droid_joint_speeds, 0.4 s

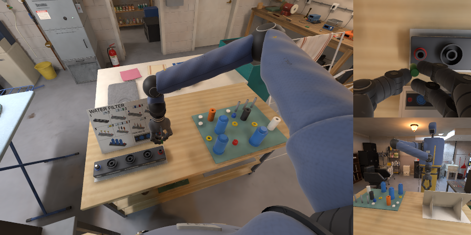R joints 92 21 -111 113 -71 -7 86, 621 -8 162, 0 -1 -100, -8 100 -1, 2, tips 0 -12 177, 15 16 179, -15 9 177. Torso joints 905. Head -9 48. Camera 136 -16 879, 66 -11 -74, -16 -99 0

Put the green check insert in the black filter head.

[-0.12, -0.07, -0.04, -0.11, 0.05, -0.09, -0.05, 1.00, 0.000, 0.000, 0.000, 0.000, 0.000, 0.000, 0.000, 0.000, 0.000, 0.001, 0.00, 0.00]
